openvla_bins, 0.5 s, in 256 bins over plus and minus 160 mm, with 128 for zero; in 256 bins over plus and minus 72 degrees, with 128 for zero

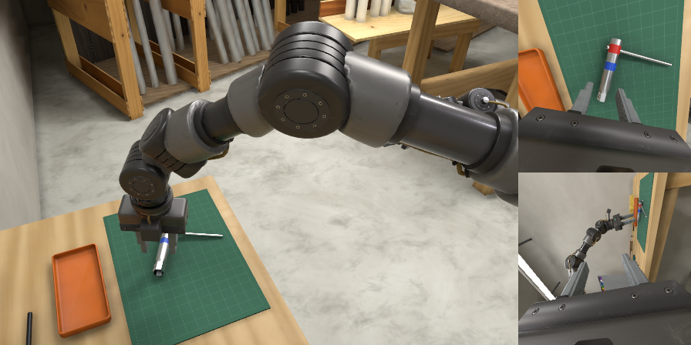R 263 -93 937, -85 21 -49, -16 77 61, 60. L -189 139 827, -8 69 72, 100 6 5, 42. Camera 668, 0 -79 -61

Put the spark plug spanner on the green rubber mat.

128 128 128 128 128 128 140 131 86 88 128 128 128 161
